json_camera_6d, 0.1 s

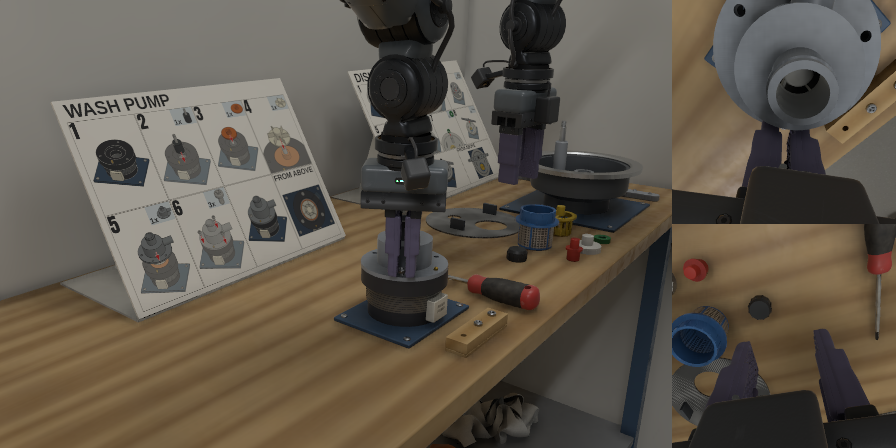R 272 -77 969, -1 95 30, -71 21 -67, 46. L 79 47 775, 0 95 31, 99 5 -16, 9. Base. Camera 374, 0 -95 -31
{"right": {"position": [0.272, -0.077, 0.969], "rotation": [0.700, 0.221, -0.679, -0.714, 0.209, -0.668], "gripper": 0.046}, "left": {"position": [0.079, 0.047, 0.775], "rotation": [0.169, -0.308, 0.936, 0.986, 0.051, -0.161], "gripper": 0.009}, "base": [0.000, 0.000, 0.000]}

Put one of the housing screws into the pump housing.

{"right": {"position": [0.271, -0.077, 0.969], "rotation": [0.700, 0.221, -0.679, -0.714, 0.209, -0.668], "gripper": 0.046}, "left": {"position": [0.079, 0.047, 0.775], "rotation": [0.169, -0.308, 0.936, 0.986, 0.051, -0.161], "gripper": 0.000}, "base": [0.000, 0.000, 0.000]}
